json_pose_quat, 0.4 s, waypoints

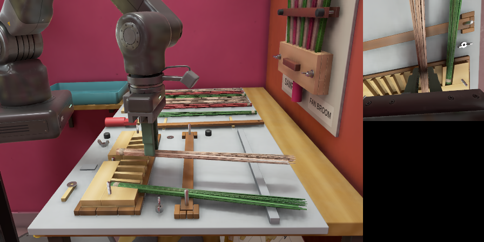R 421 -400 90, 0 1 -100, -31 -95 -1, 18. Base. Camera 406 -969 349, 13 93 -34, 99 -15 -4
{"arm": {"position": [0.421, -0.400, 0.090], "rotation": [0.006, -0.987, 0.158, 0.001], "gripper": 0.018}, "base": [0.000, 0.000, 0.000]}

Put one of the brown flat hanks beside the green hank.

{"arm": {"position": [0.413, -0.439, 0.072], "rotation": [0.000, -0.986, 0.165, 0.000], "gripper": 0.000}}
